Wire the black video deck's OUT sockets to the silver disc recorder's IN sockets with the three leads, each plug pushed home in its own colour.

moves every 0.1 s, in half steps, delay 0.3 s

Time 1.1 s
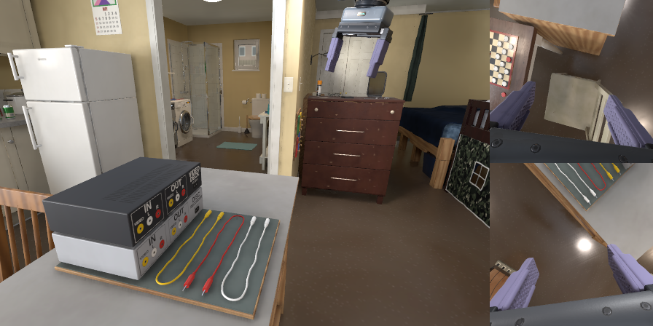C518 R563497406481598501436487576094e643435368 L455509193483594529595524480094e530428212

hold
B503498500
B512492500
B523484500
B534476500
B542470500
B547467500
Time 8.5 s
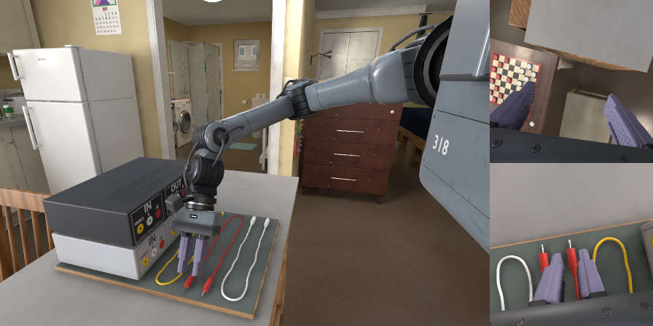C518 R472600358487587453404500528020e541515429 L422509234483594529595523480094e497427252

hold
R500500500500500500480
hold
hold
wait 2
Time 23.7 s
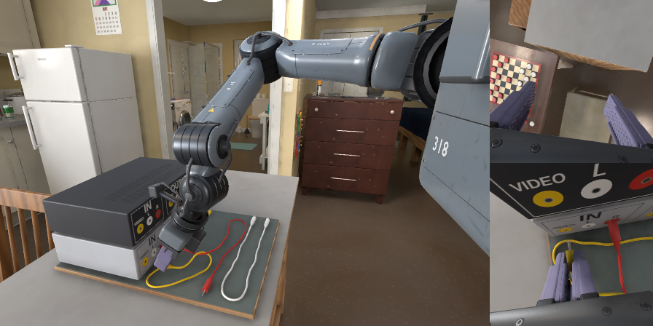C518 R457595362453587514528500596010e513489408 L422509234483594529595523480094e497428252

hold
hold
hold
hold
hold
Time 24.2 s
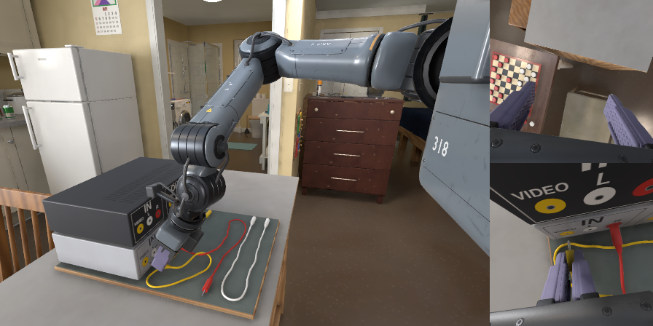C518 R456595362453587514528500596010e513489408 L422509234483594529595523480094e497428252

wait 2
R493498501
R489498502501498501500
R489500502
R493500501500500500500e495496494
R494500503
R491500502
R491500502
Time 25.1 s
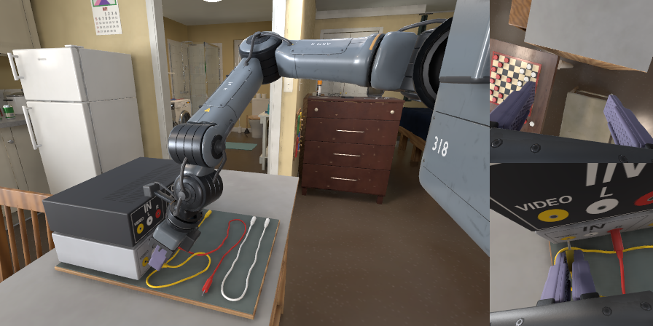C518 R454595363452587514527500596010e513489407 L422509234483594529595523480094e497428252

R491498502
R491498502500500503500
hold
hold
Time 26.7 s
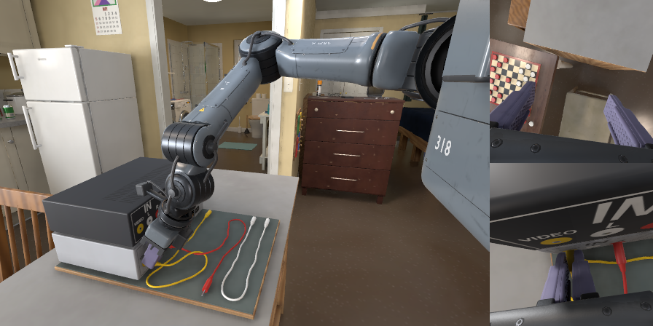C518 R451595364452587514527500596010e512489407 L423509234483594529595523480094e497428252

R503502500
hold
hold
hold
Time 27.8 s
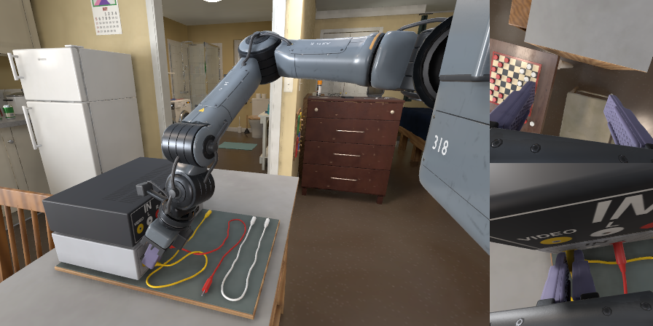C518 R451595364452587513527500596010e513489407 L422509234483594529595523480094e497428252

hold
R503494500500502500500
R513480502500506500500
R521470505500512500500
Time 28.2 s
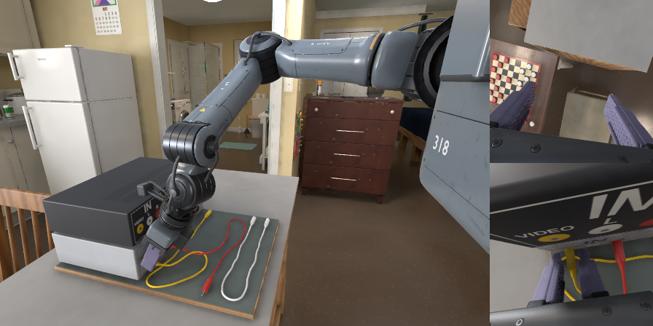C518 R451595364452587513527500596023e513489407 L422509234483594529595523480094e497427252

R528474515500524500500e499482496
R532484525501534499500e495488491
R531488531501538499500e495494491
R530494535501538501500e496496493
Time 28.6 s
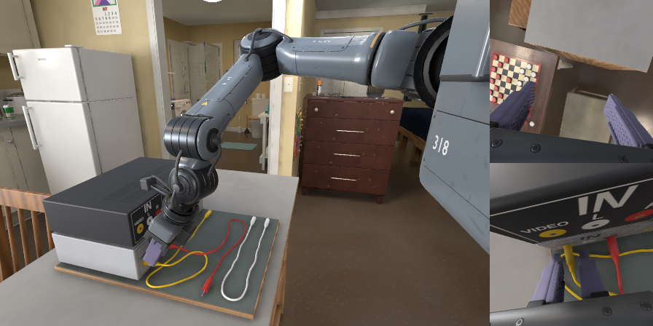C518 R455590365454587518537500593023e513486408 L422509234483594529595523480094e497428252

R529498541501538501500
R528498545500540500507
R526500549501540499500
R526502552501538499520
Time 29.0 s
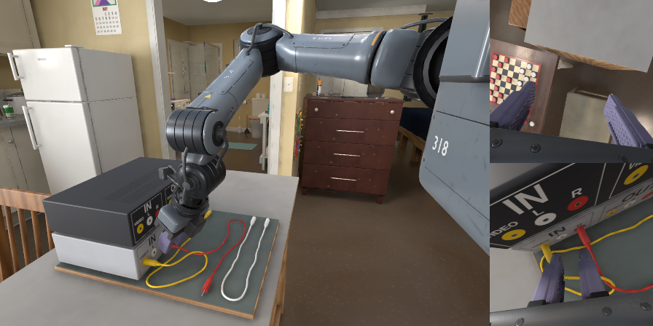C518 R461588372459587529559500581023e513485407 L422509234483594529595523480094e497428252

R525502551500538500500
R525502553500540500532e504494504
R523504555500540500500e500482497
R519504556501538499521e499476493
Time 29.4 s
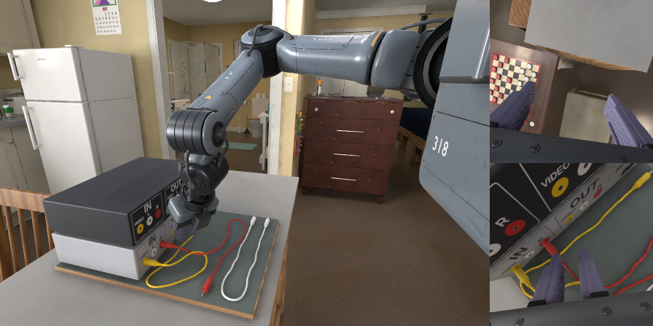C518 R467588383470587540580500560024e514486409 L422509234483594529595523480094e497428252

R519506556501538499500e503488500
R519504556501538501500
R519504556500538500500
R518506554501540499500
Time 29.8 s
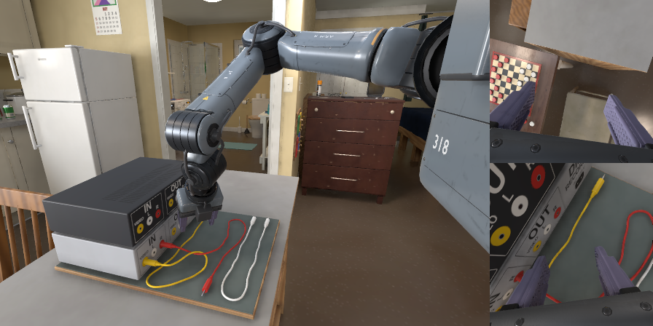C518 R473589396485587548595500530066e515483409 L422509234483594529595523480094e497428252

R516506553501540499500
R513506553500538500500
R511508553500538500500
R511510550500534500500
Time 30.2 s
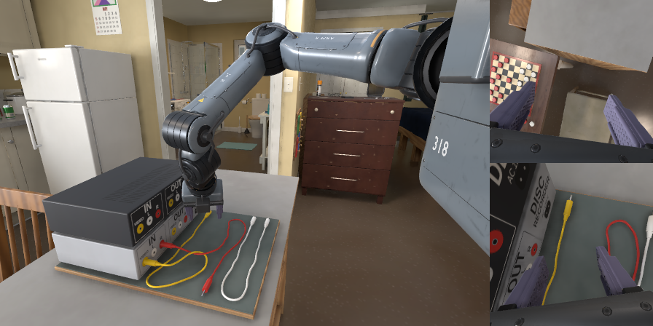C518 R477590408500586551600500500066e517485412 L422509234483594529595524480094e497428252

R508510547500524500500
R507510543501516501500
R503512530
R499512517500502500500
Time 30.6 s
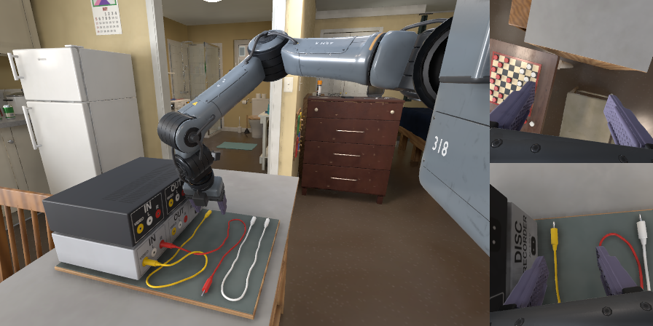C518 R479592419512586549597500476066e519488415 L422509234483594529595523480094e497428252

R498506507
hold
hold
hold
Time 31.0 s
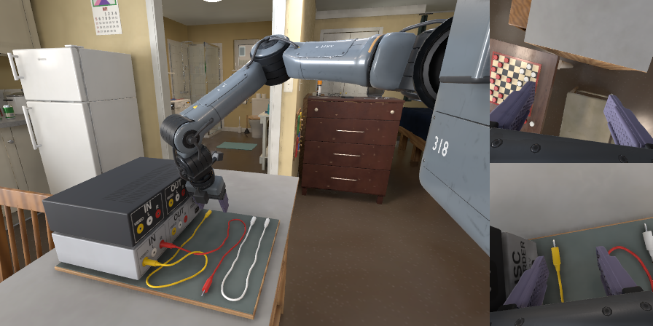C518 R479595424514586549596500472066e520490416 L422509234483594529595523480094e497428252

hold
R499500499
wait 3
R501518507501500499503
R501534513
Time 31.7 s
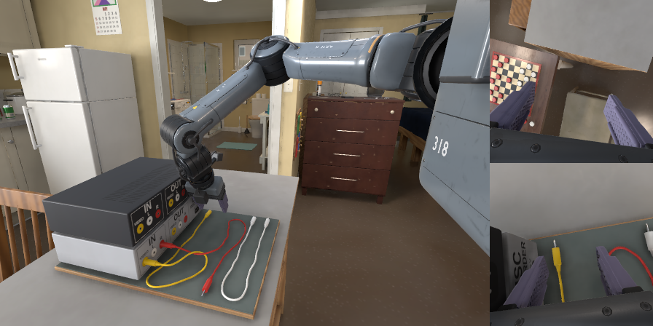C518 R479594424514586549596500472066e520490416 L422509234483594529595523480094e497428252

R502536509e495514494
R501526504 Le500498500
R501514501
hold
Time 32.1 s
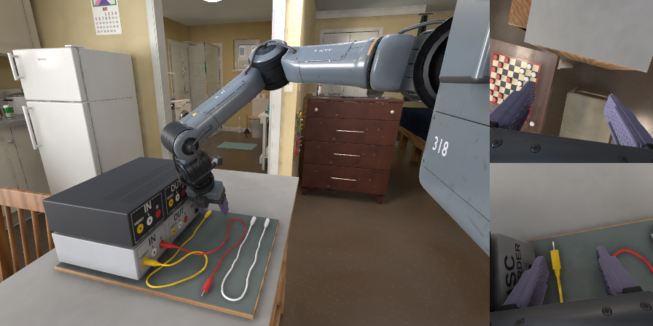C518 R479600426514586549596500472066e519493415 L422509234483594529595523480094e498428252

hold
R500498500500500500460
R500498500500500500460
R500500500500500500460
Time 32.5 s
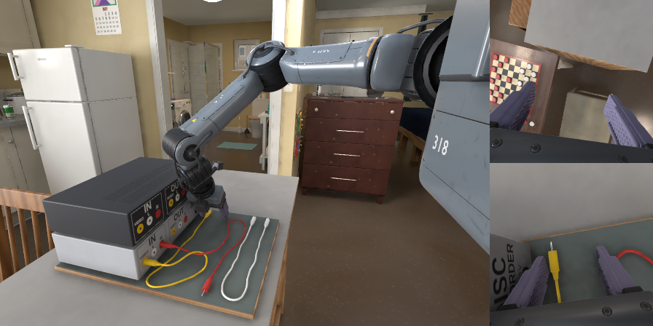C518 R479602426514586549596500472069e518493414 L422509234483594529595523480094e497427252

R500500500500500500460
R500500500
R500500500500500500460
R503502500500500500460
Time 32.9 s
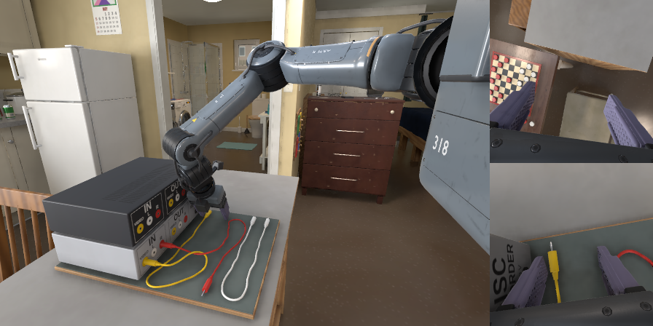C518 R479602426514586549596500472058e518493414 L422509234483594529595523480094e497427252

R501502501500500500471
R500500500
hold
hold
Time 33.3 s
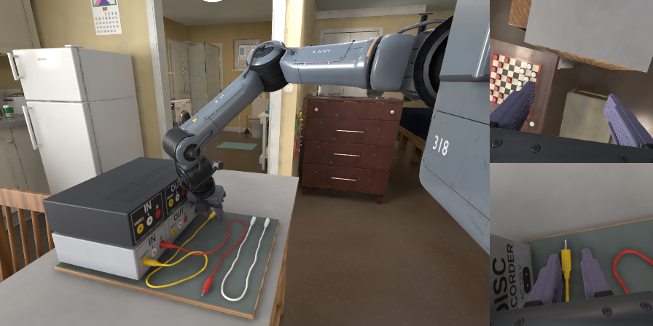C518 R479602426514586549596500472020e518493414 L422509234483594529595523480094e497427252

hold
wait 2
R501488499500494500500
R504478496500486500500
R507476493500476500500
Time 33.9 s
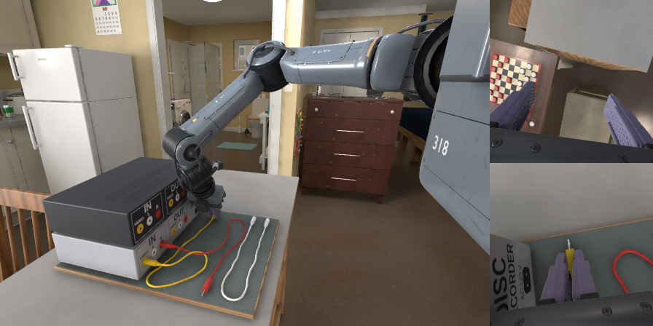C518 R479602426514586549596500472010e518493414 L422509234483594529595523480094e497427252

R507480490499470499500
R505482485499466499500
R505482482499464501500
R504482478499464501500
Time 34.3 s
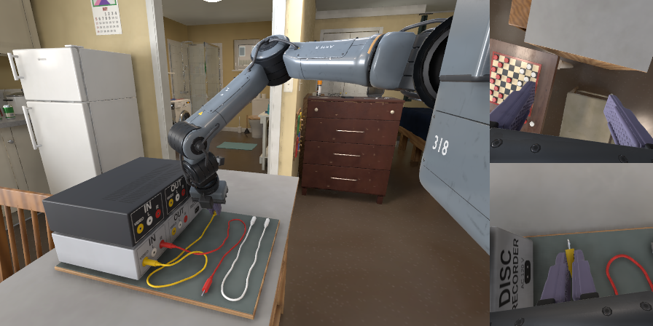C518 R481597424506586550599500489010e522488417 L422509234483594529595523480094e497427252

R502482476499464499500
R498480472499464499500
R497480470500464500500e525492518
R494480470500464500500e529502522
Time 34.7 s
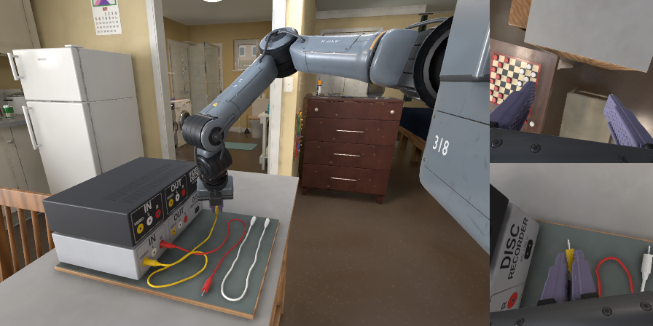C518 R481593419491587549598499520010e527484421 L422509234483594529595523480094e497427252

R493478469500462500500
R490478468499462499500
R487478468497464500500e530504521
R487478468499464501500e532510523
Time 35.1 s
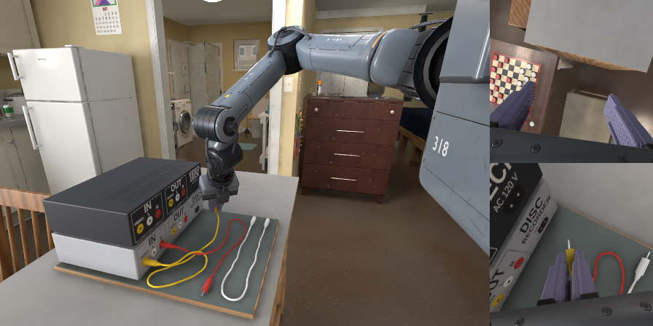C518 R480588413479587545590499543010e532483425 L422509234483594529595523480094e497428252

R487480468500464500500e526502517
R483478467499464499500e526508517
R483478467499464499500e526510517
R486480470500464500500
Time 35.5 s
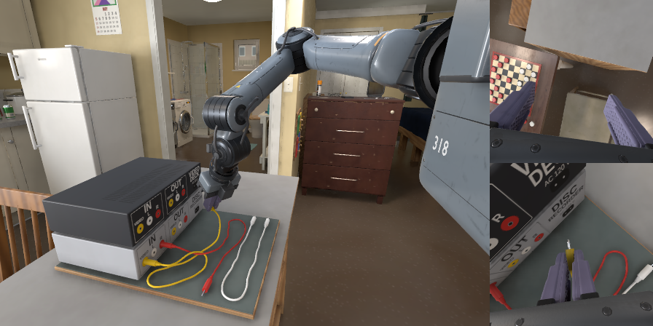C518 R477584406468587537575499566010e538483429 L422509234483594529595523480094e497428252

R483480470500464500500
R481480468497464500500
R480480469497464500500
R481482471500466500500
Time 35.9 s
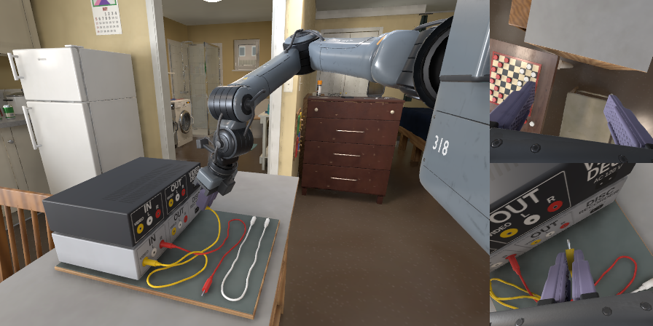C518 R473578398459587525551499586010e542484431 L422509234483594529595523480094e497427252

R480484472500472500500
R477488478499484499500
R478492485499492499500
R483496494
